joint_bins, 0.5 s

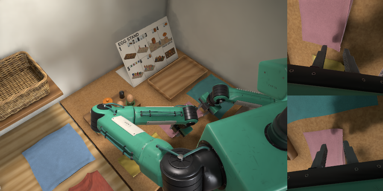R joints 32 38 -59 120 -143 89 -45, 468 -132 56, 23 10 -97, -91 -33 -25, 38. L joints 68 25 -106 121 48 -88 32, 401 65 54, 21 10 -97, -92 -32 -23, 38. Torso joints 719. Base. Camera -76 412 1070, 58 -21 -79, -33 -94 1

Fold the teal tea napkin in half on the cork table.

97 109 168 128 110 148 99 88 128 128 128 128 128 128 128 88 128 128 128 128
